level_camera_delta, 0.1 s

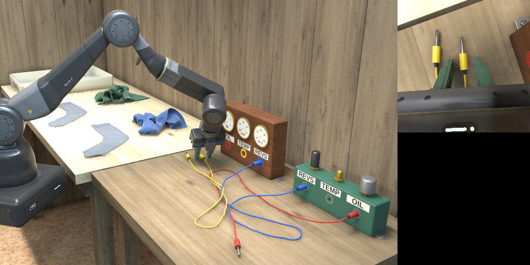R 16 595 1441, -15 87 47, 95 0 30, 34. Base. Camera 1474, 0 34 94, 100 0 0

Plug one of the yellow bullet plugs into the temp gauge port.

R499503500500500500466 B500500500
